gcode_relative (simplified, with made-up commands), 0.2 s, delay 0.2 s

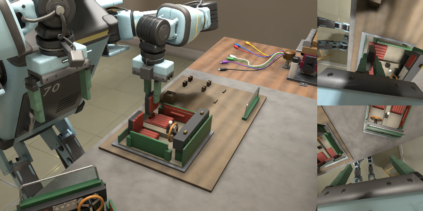R 389 -188 237, 0 0 -100, 0 -100 0, 110. L 366 138 106, 0 0 -100, 99 16 0, 18. Base. Camera 925 -559 609, -52 68 -51, 78 62 2

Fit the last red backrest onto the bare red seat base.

T2 G91 G1 X0.1 Y0.4 Z-7.2 A0.0 B0.0 C0.0 S0.1
